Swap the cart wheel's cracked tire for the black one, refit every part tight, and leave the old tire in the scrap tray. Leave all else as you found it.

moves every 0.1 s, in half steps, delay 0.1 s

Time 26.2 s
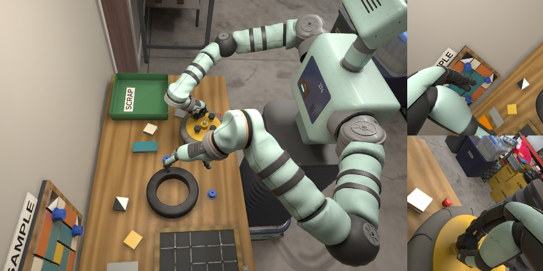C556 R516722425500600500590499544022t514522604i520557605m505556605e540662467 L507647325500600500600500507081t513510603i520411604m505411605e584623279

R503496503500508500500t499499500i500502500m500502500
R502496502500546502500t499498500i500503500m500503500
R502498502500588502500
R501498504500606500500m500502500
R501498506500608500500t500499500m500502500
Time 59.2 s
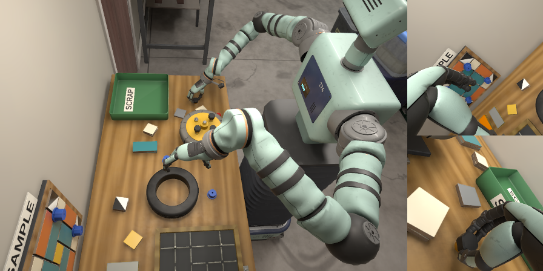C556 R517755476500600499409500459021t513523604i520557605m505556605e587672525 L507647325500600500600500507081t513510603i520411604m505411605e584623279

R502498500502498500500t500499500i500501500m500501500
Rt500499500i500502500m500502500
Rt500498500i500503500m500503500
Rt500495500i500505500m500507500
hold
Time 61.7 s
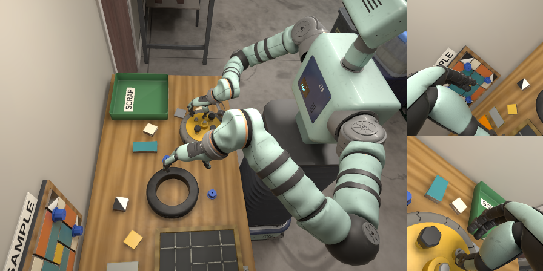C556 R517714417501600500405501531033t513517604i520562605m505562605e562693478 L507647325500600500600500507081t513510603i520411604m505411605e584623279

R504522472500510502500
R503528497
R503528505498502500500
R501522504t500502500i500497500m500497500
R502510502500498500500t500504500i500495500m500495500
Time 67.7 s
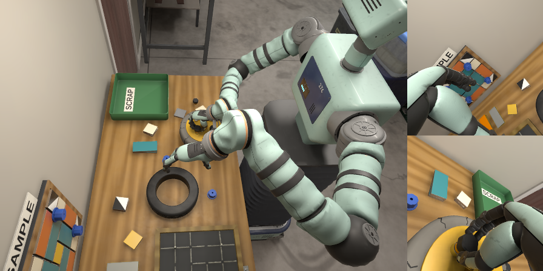C556 R517722409500600499412500548023t513521604i520556606m505557605e560693469 L507647325500600500600500507081t513510603i520411604m505411605e584623279

R503498503500416498500
R503498505500394498500i499489497m500491497
R501498504500388500500t501517495
R501498504500388500500t500517495
R503498503500388498500i498490497
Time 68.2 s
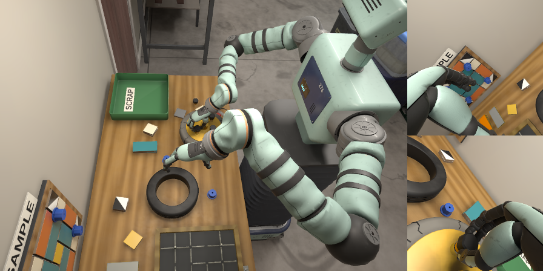C556 R518722409500600500405500468020t514523604i521555605m505556605e554679488 L507647325500600500600500507081t513510603i520411604m505411605e584623279

R503498503500388498500
R502498502498390498500
R501498504498392498500
R499498504498394500500
R498498502498394500500
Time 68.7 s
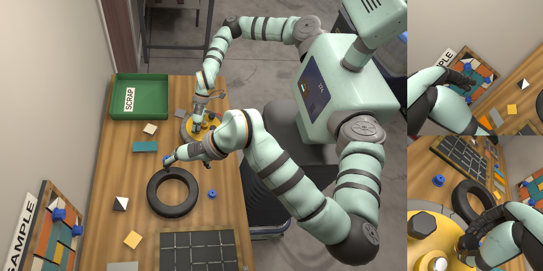C556 R518722409500600502480502402021t513523604i520556605m505556605e550662497 L507647325500600500600500507081t513510603i520411604m505411605e584623279

R500498502498392500500
R500498500498390498500
R500496500498388498500
R500496500498388500500
R502496498500390500500
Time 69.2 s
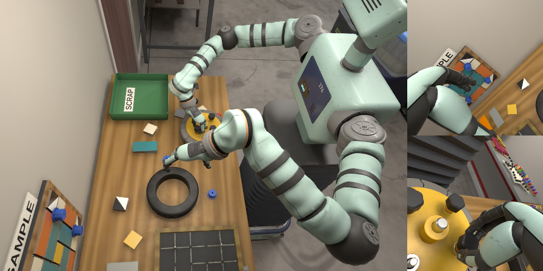C556 R517722409500600500574500433021t513523604i520556605m505556605e543664480 L507647325500600500600500507081t513510603i520411604m505411605e584623279

R502496498500390500500
R502496498500388500500
R502496498500388500500t499517495
R502496498500392500500t499515496i499491498m500492498
R504496499500428500500t499506498i499496499m500497499
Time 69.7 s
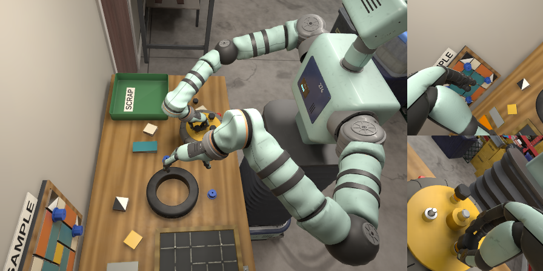C556 R517722409500600500595500530021t513523604i520556605m505556605e540661455 L507647325500600500600500507081t513510603i520411604m505411605e584623279

R504496501500472500500t500499500i499500500m500500499
Rt500499500i500501500m500501500
Rt500498500i500501500m500502500
Rt500498500i500502500m500502500
R502498500t500496500i500504500m500504500
Rm500503500
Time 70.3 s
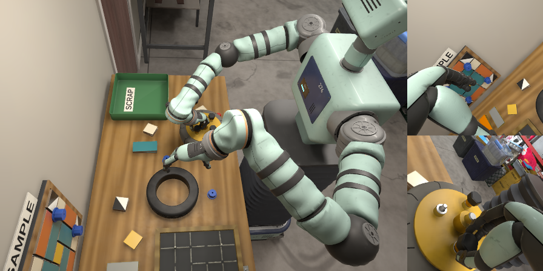C556 R517722409500600500587500550026t514520604i521558606m505558605e541660450 L507647325500600500600500507081t513510603i520411604m505411605e584623279

Rt500498500
Rt499499500
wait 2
R503496505
Ri499500500
hold
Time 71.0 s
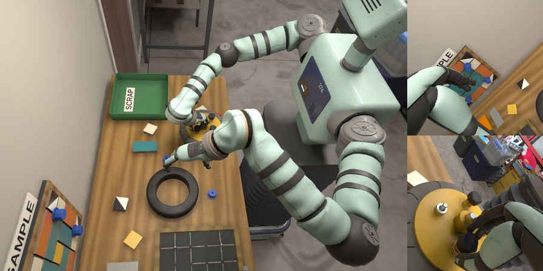C556 R517722409500600500587500550032t513517604i521562606m505561605e541660450 L507647325500600500600500507081t513510603i520411604m505411605e584623279

R503498503
hold
R503498503500518500500
R502498502500560500500
R501496504500594500500e496502548
R501496504500608500500
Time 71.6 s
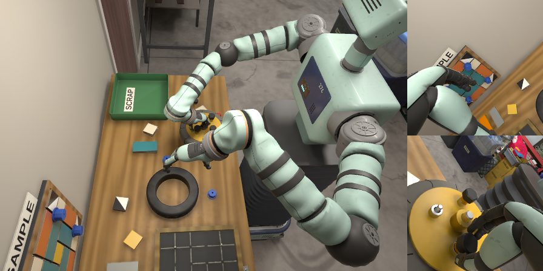C556 R518722409500600501595500531032t513517604i520562606m505561605e540661453 L507647325500600500600500507081t513510603i520411604m505411605e584623279

R501498504498610500500
R501498504498610500500
R503496505500610500500e519510600
R503496503500608502500
R502498502498608502500
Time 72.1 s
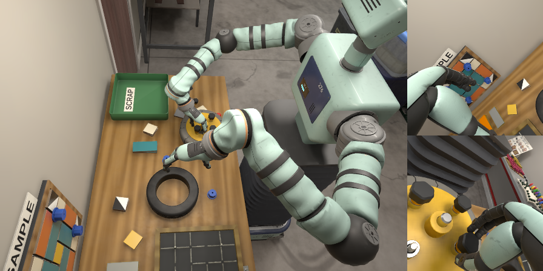C556 R517722409500600501575501433032t513517604i520562606m505561605e543663477 L507647325500600500600500507081t513510603i520411604m505411605e584623279

R502498502498610502500
R503498505500608502500
R503498503498604500500
R506496499498600500500e519510527
R506496499498602500500e526550512
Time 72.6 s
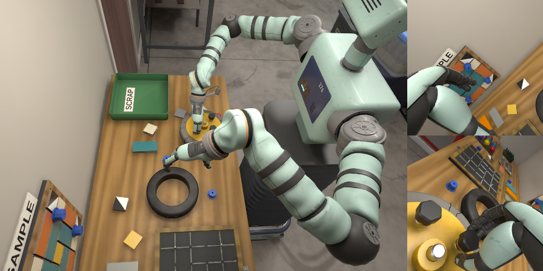C556 R517723410500600502481502402032t513517604i520562606m505561605e549660497 L507647325500600500600500507081t513510603i520411604m505411605e584623279

R502496500500608502500
R500496500499610504500
R500496500499610504500
R502496500502612502500
R502496500502610500500t500503500i500495500m501497500
